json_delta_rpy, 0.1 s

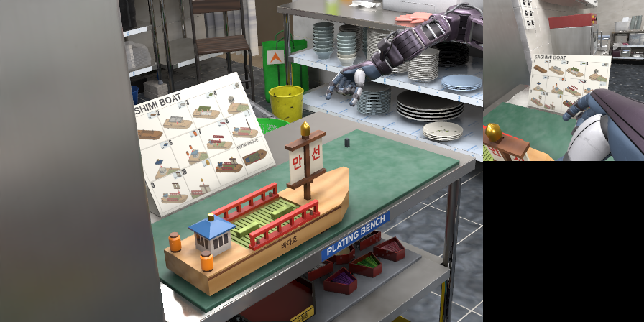R 508 -21 1114, 21 67 -71, 95 -30 0, 41, tips 13 3 105, 13 76 105, 5 37 62, -8 34 55, -18 33 50. Base. Camera -49 1428 1673, 46 -78 -42, -88 -48 -7

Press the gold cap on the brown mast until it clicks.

{"done": true}
